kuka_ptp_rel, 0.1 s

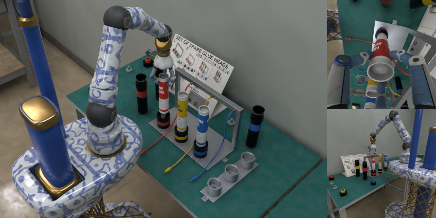R joints -26 24 -12 108 6 50 30, 472 118 1010, -2 -1 -100, 94 -33 -1, 39, tips 0 -27 146, 22 13 146, -26 14 146. Torso joints 594. Base. Camera -464 -932 2132, 49 55 -68, 74 -67 0

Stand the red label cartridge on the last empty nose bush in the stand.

PTP_REL {A1 0.01, A2 0.24, A3 0.05, A4 0.08, A5 0.06, A6 -0.31, A7 -0.02}
GRIP(24.0)
